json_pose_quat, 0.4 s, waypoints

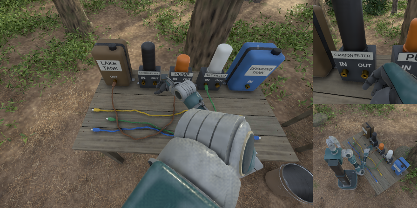R 373 -436 918, 58 29 -76, 44 -90 -1, 19, tips 15 23 125, 15 71 125, 7 43 74, -10 41 66, -21 39 59. Base. Head -53 56. Camera 93 -62 1461, 34 -44 -83, -80 -60 0
{"arm": {"position": [0.373, -0.436, 0.918], "rotation": [0.083, -0.913, -0.212, -0.339], "gripper": 0.019, "thumb": [0.015, 0.023, 0.125], "index": [0.015, 0.071, 0.125], "middle": [0.007, 0.043, 0.074], "ring": [-0.010, 0.041, 0.066], "little": [-0.021, 0.039, 0.059]}, "base": [0.000, 0.000, 0.000], "head": [-0.924, 0.976]}

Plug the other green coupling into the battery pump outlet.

{"arm": {"position": [0.436, -0.300, 0.911], "middle": [0.006, 0.043, 0.074]}}
